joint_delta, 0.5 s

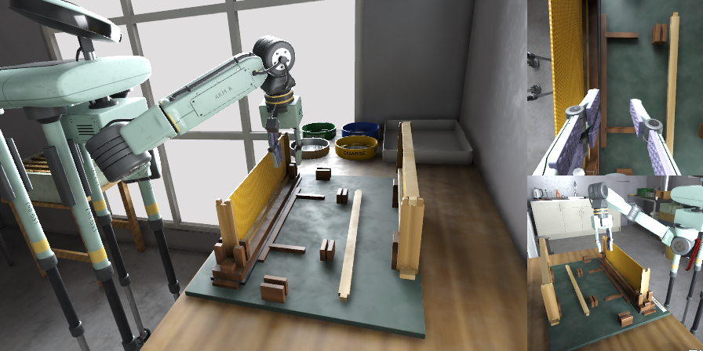R joints 60 111 -67 91 123 -103 -47, 693 -30 206, 0 21 -98, 100 0 -1, 38. Torso joints 604. Base. Camera 913 -787 514, -32 85 -41, 94 31 -10

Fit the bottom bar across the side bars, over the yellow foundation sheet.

R380468370370368528409500 T501 B500500500
